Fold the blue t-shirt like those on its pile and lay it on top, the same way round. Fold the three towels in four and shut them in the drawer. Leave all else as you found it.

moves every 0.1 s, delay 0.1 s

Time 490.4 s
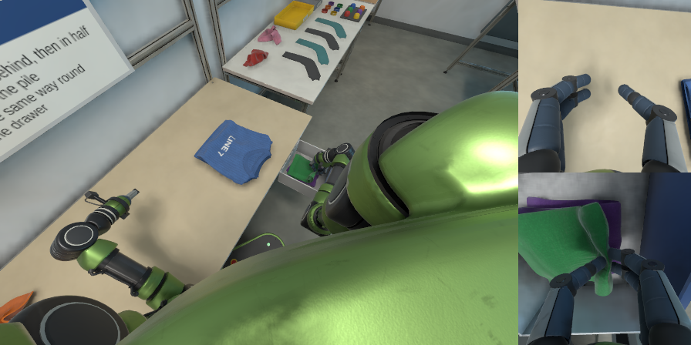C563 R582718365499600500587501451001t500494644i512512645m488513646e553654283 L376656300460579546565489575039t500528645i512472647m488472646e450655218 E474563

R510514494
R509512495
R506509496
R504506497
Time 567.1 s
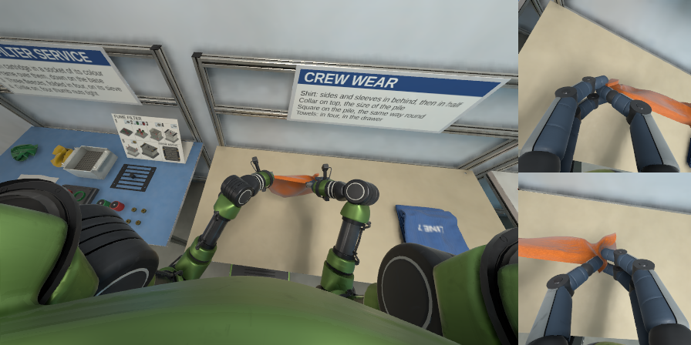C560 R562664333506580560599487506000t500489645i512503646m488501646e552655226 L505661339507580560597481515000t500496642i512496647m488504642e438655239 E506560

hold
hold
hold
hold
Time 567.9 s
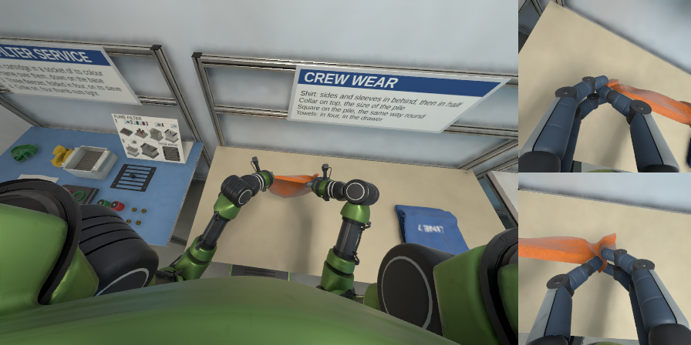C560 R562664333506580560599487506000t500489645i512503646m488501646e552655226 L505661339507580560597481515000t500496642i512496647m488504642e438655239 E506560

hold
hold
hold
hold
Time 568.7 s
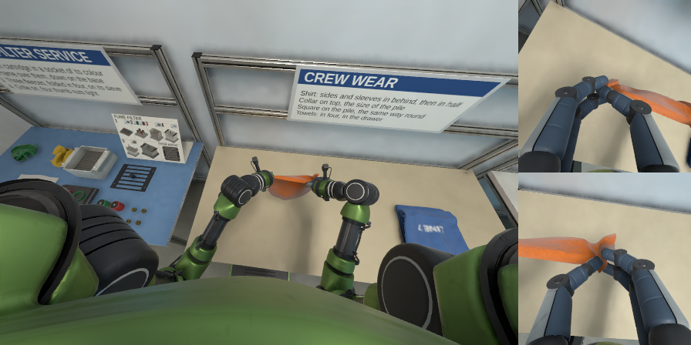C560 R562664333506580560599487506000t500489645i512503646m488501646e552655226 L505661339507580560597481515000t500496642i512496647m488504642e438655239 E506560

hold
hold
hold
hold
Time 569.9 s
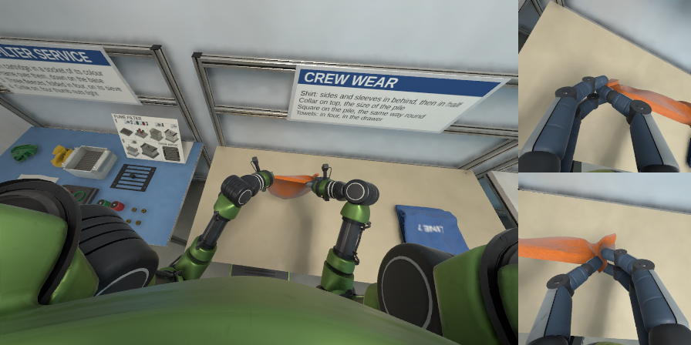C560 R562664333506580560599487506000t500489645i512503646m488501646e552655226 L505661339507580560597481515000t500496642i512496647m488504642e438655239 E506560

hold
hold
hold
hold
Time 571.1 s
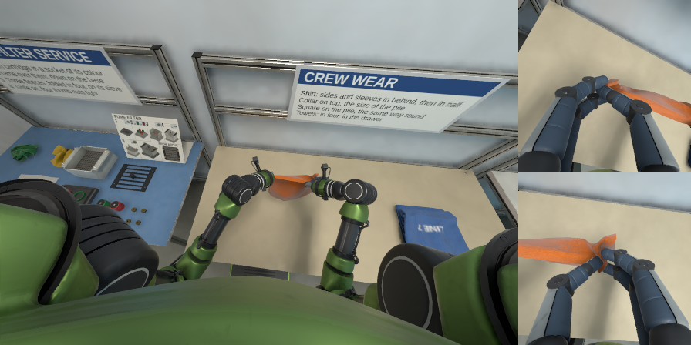C560 R562666335506580560599488505000t500489645i512503646m488501646e553655226 L506663341507580560597481514000t500496642i512496647m488504642e439655240 E506560

R500522522498504503500 L504521522498502502500
R502521528498503502500 L504520529
R503519533498502501500 L504518533498501501500
R503516536498501501500 L503515536497500501500
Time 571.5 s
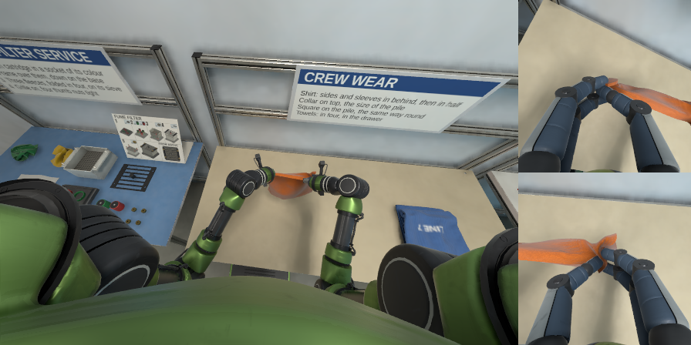C560 R562673342506581558600491501000t500489645i512503646m488501646e554655231 L507670349506581558598484513000t500496642i512496647m488504642e442655244 E506560

R503514536497500500500 L503513536
R504512536497500500500 L503513536497500500500
R504513536 L503514535
R504515535498500500500 L503515535498500500500
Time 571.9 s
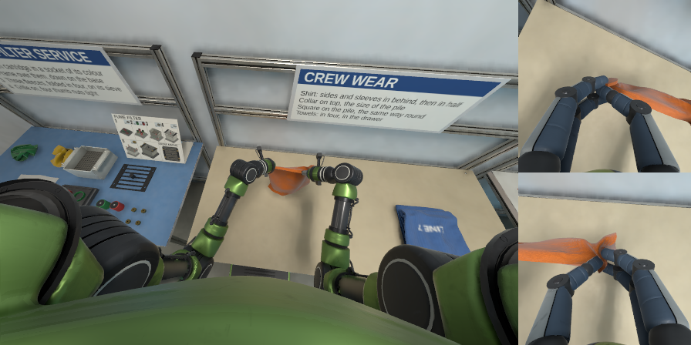C560 R563678354506583555600492501000t500489645i512503646m488501646e557656242 L508675360506583555598485514000t500496642i512496647m488504642e448656253 E506560

R503517534 L503517534
R503519533498500500500 L503519533498500500500
R503521532 L503521532
R503522531498500500500 L502522531498500500500
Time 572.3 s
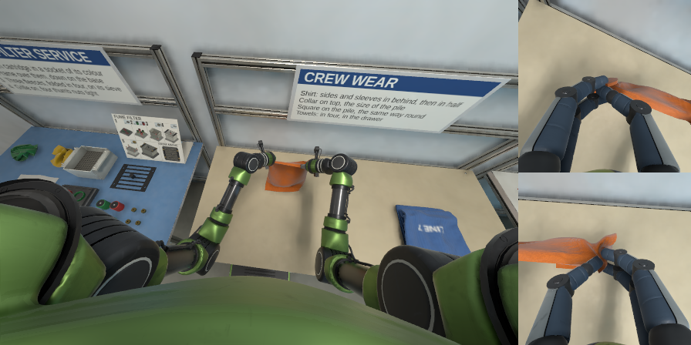C560 R564684366506585553600492501000t500489645i512503646m488501646e560655253 L509681372505585553598485514000t500496642i512496647m488504642e452655262 E506560

R503523530 L502523530
R503524529 L502524529
R503525528 L502525528
R503526527500500500500 L502526527
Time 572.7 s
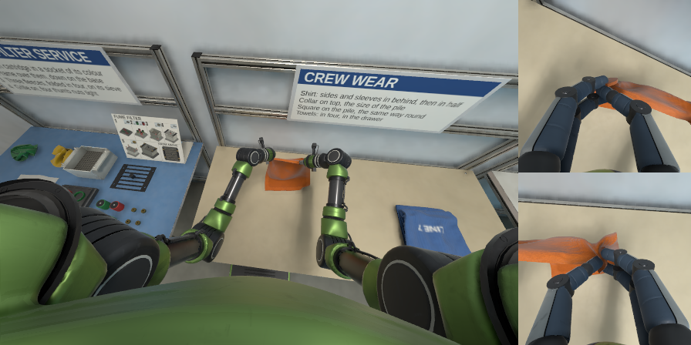C560 R565693376506585552600492502000t500489645i512503646m488501646e561653262 L510689382505586552598485514000t500496642i512496647m488504642e456653271 E506560

R503527526 L502527526
R503528525 L502528525500500500500
R503529524500500500500 L502529524
R502529522 L501529522
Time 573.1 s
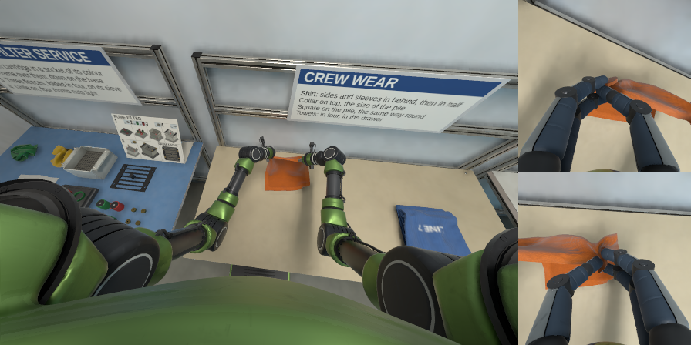C560 R566702385506586551600492502000t500489645i512503646m488501646e563650271 L511698391505586551598485514000t500496642i512496647m488504642e458651279 E506560

R502529520 L501529520
R502526516 L501527516
R501522512 L500523512
R501516508 L500517508
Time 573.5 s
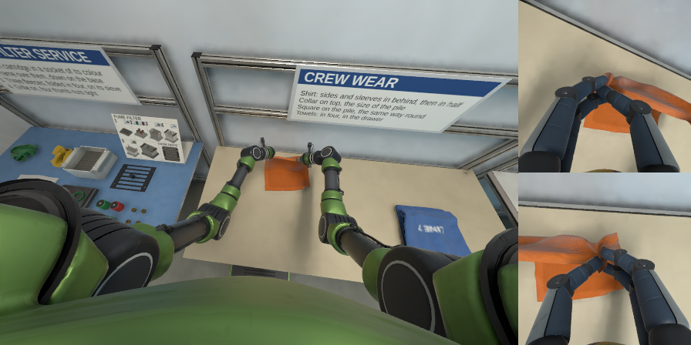C560 R567712392506586551600493502000t500489645i512503646m488501646e565647279 L512708398505586551598485514000t500496642i512496647m488504642e461648286 E506560

R500512505 L500511505
L499506502
hold
R500500499 L499500499
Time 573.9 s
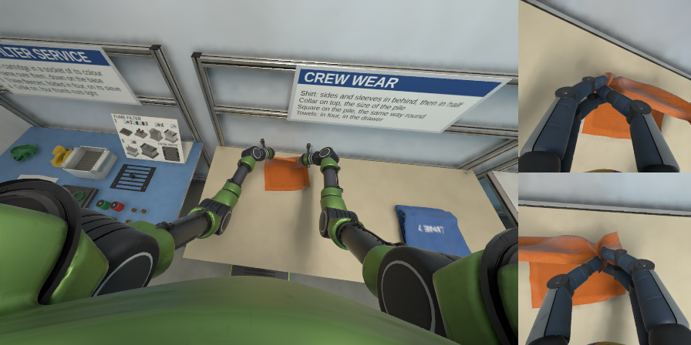C560 R567716394506586551600492502000t500489645i512503646m488501646e565645283 L512712400505586551598485514000t500496642i512496647m488504642e462646290 E506560

R500499499
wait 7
R500498499e500503501 L499498499e500503502
Re500507500 Le500507501
Re500512499 Le500511500
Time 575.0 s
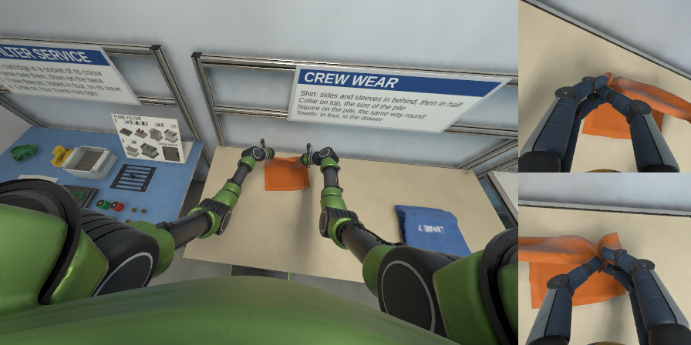C560 R567716394506586551600492502000t500489645i512503646m488501646e565645283 L512712400505586551598485514000t500496642i512496647m488504642e462646290 E506560

Re500515499 Le500514500
Re500517498 Le500517500
Re500520498 Le500519499
Re500522498 Le499522499
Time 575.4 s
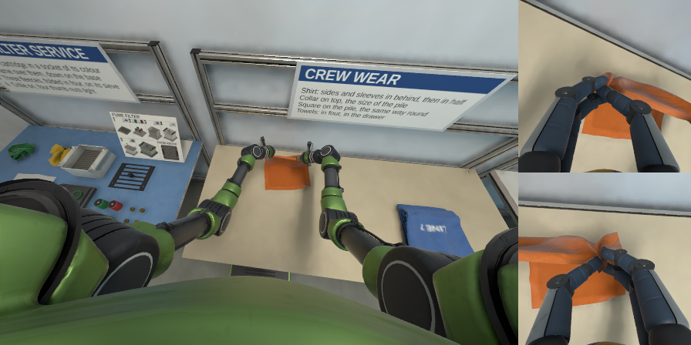C560 R567711394506586551600493502000t500489645i512503646m488501646e565645282 L512708400505586551598485514000t500496642i512496647m488504642e462646289 E506560

Re500524499 Le500524500
R499498499e500526499 Le500525500
Re500526500 Le500526501
Re500526501 Le500526501
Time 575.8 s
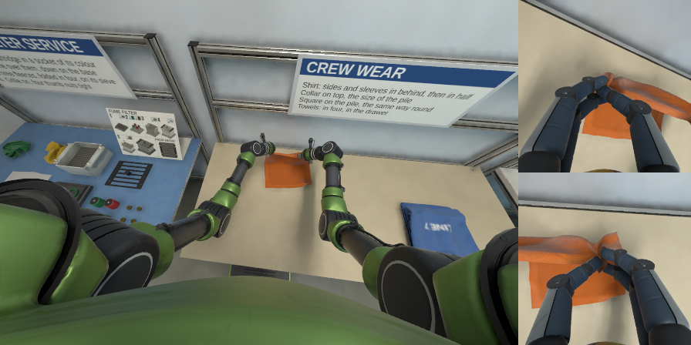C560 R567704394506586551600492502000t500489645i512503646m488501646e565646281 L512700400505586551598485514000t500496642i512496647m488504642e461647288 E506560

Re500526501 Le501526502
Re500526502 Le501526503
R500499499e501526502 Le501526503
Re501526503 Le501525504
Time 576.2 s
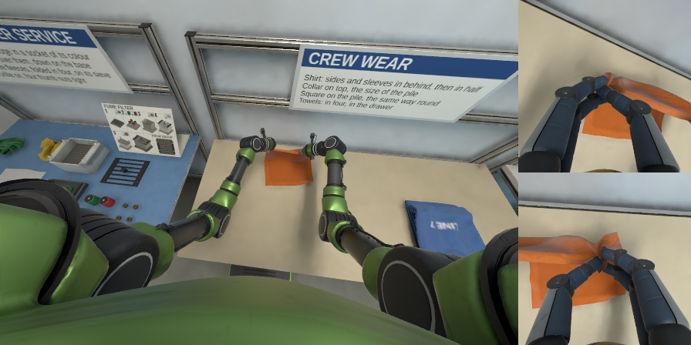C560 R567695394506586551600492502000t500489645i512503646m488501646e565646281 L512692400505586551598485514000t500496642i512496647m488504642e461647288 E506560

Re501525504 Le502525505
Re501525504 Le502524505
Re501524505 Le502524505
Re501524505 Le502524506
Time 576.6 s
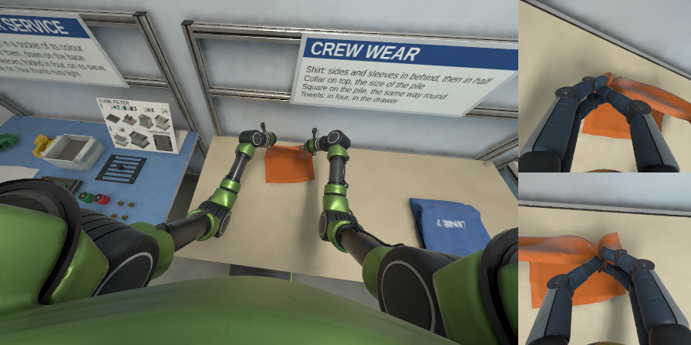C560 R567686394506586551600492502000t500489645i512503646m488501646e565646281 L512682400505586551598485514000t500496642i512496647m488504642e461647288 E506560

Re501524506 Le502524506
Re501522506 Le502521506
R500500499e501518505 L499500499e502517506
Re501514505 Le502513506
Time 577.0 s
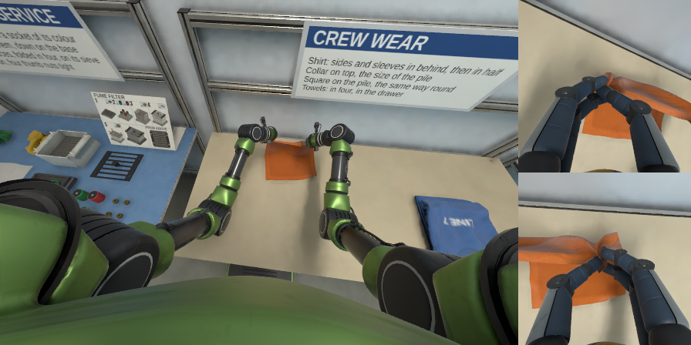C560 R567678394506586551600492502000t500489645i512503646m488501646e565646282 L512675400505586551598485514000t500496642i512496647m488504642e462647289 E506560

hold
Re501507503 Le501507504
hold
hold
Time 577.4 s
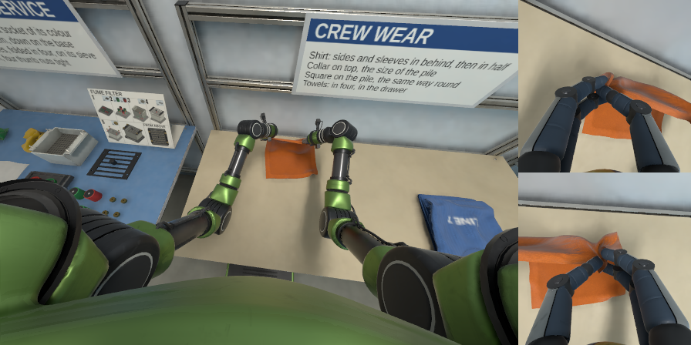C560 R567673394506586551600492502000t500489645i512503646m488501646e565645283 L512669400505586551598485514000t500496642i512496647m488504642e462646290 E506560

hold
hold
hold
R500504499499500500500 L499504497499500500500
R500508499 L499508495
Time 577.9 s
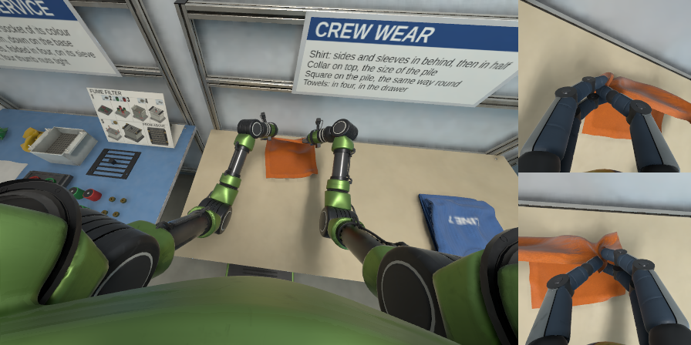C560 R567672394506586551600492502000t500489645i512503646m488501646e565645283 L512669400505586551598485514000t500496642i512496647m488504642e462645290 E506560

R501512498498500501500 L500513493498500500500
R501514497497500501500 L500515491498500500500
R502515496496501501500 L500516489497500500500
R502515496496501500500 L501517487497499500500
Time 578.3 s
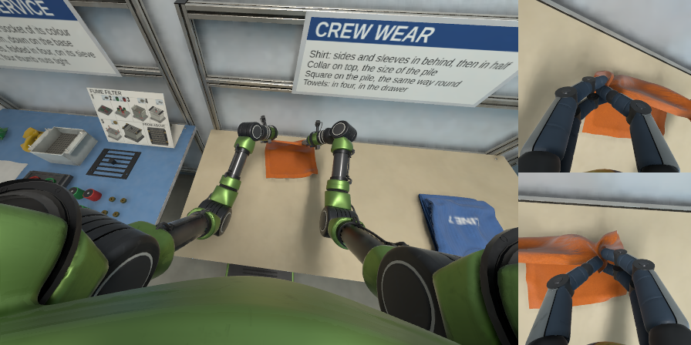C560 R567677394505587549600493502000t500489645i512503646m488501646e566644283 L512673398505587550598486515000t500496642i512496647m488504642e462646289 E506560

R503517494495500500500 L501518485496499500500
R503518493495500500500 L502519483496499500500
R504518490494500501500 L503520480496499500500
R504518488494500501500 L504521478495498500500
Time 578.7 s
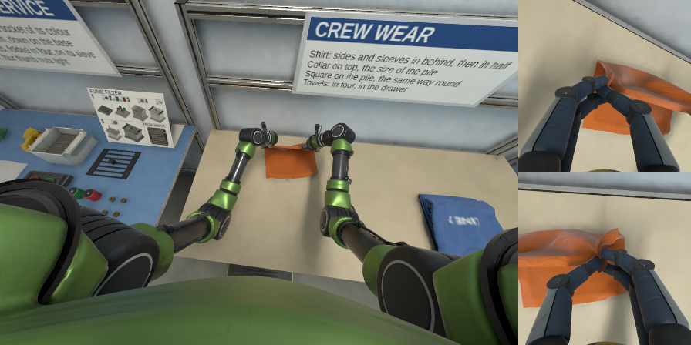C560 R568682392505590544600494502000t500489645i512503646m488501646e566644284 L513679393505589546598486516000t500496642i512496647m488504642e461647286 E506560

R503519486493500501500 L503521477495498500500
R503519485493500501500 L503521477495498500500
R502519485492500501500 L501522477495499500500
R501519485491500501500 L500521477494499500500
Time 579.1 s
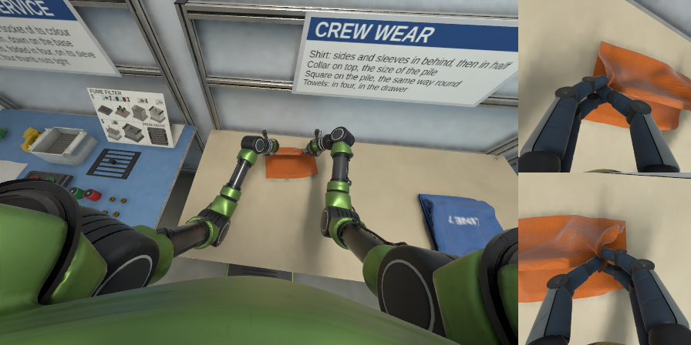C560 R570689388503593537600495502000t500489645i512503646m488501646e566644283 L514686386504591541597487519000t500496642i512496647m488504642e460649282 E506560

R500518485491500500500 L499521478494499500500
R500518484491500500500 L499521478494499500500
R499518484491500500500 L499520479494499500500
R499517484492500501500 L499519479495499500500
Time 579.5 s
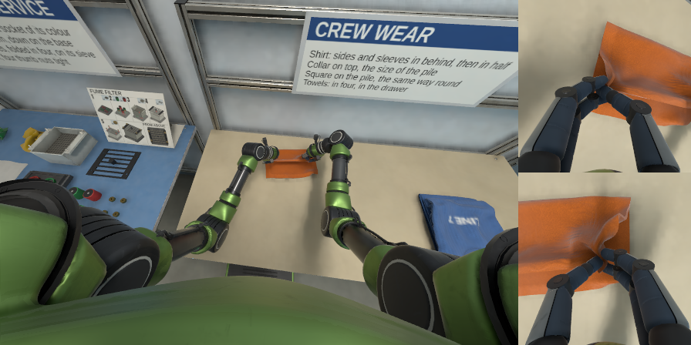C560 R570695383503596527600496503000t500489645i512503646m488501646e567644284 L514694379504594535597488521000t500496642i512496647m488504642e459651278 E506560

R500516485492500501500 L499518480495499500500
R500515485493500501500 L500516481496498500500
R500514486494500500500 L499516482496498500500
R500513487494500500500 L499515484496499500500
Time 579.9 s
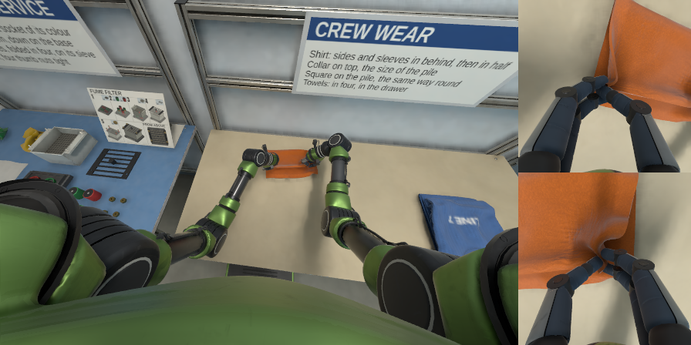C560 R570701378502598518600498503000t500489645i512503646m488501646e567644284 L514700373503595530597490523000t500496642i512496647m488504642e458652274 E506560

R500512490495500500500 L499514487
R500511492496500500500 L499513490497500500500
R500508495 L499509493
hold
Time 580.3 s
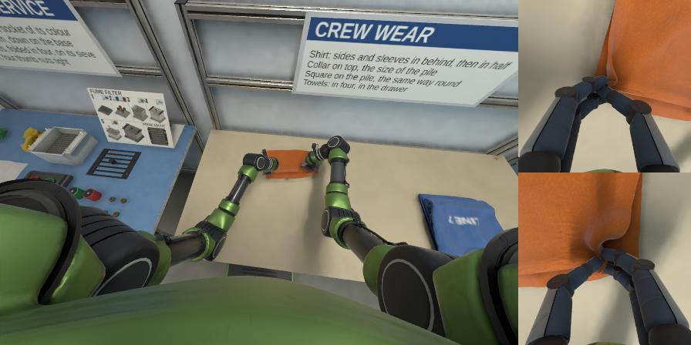C560 R570706374501599513600498503000t500489645i512503646m488501646e567644284 L514705369503596526597490524000t500496642i512496647m488504642e457653272 E506560

hold
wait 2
R499499496 L499499496
R499498494 L499498494
R499498491 L499498490
